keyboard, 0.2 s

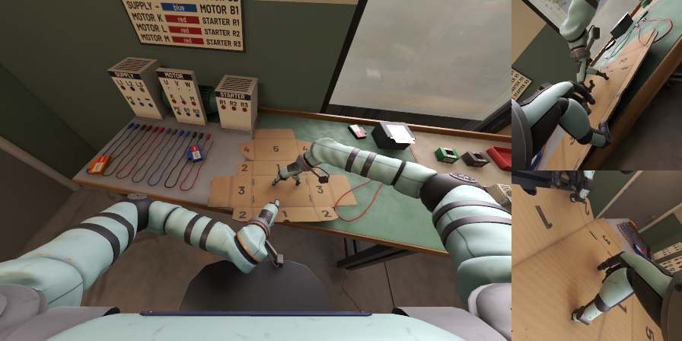R 115 570 356, -1 100 1, -100 -1 -1, 57, tips 14 -9 102, 13 86 105, 5 36 63. L 51 537 211, 12 95 28, -39 31 -87, 25, tips 14 -14 90, 13 -66 91, 5 -37 63. Base. Head 0 50. Camera 1432, 0 80 59, 100 0 0

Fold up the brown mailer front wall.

R> x15 L> f13 s12 x1
